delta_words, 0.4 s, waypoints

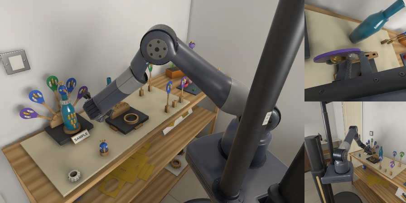R -205 523 774, -2 56 83, 44 -74 51, 21. Base. Camera 625, 1 52 85, 100 -2 0

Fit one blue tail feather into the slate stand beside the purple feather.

R up 4 near 6 tipaway 0 open 7 B500500500
